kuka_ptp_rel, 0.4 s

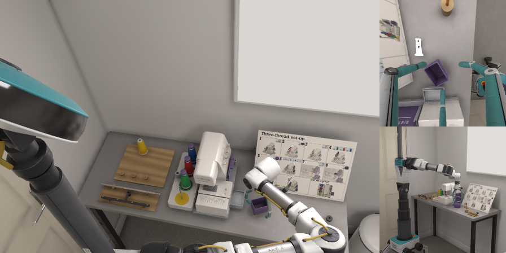R joints 60 79 -80 116 75 -75 -98, 447 -443 845, 0 0 -100, -73 68 0, 98, tips 0 -55 200, 48 28 200, -48 28 200. Torso joints 400. Base. Camera -278 -298 2281, 63 11 -77, 7 -99 -9

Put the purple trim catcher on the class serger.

PTP_REL {A1 -1.17, A2 -0.88, A3 -0.65, A4 -1.09, A5 -1.04, A6 1.45, A7 0.19}
GRIP(98.7)
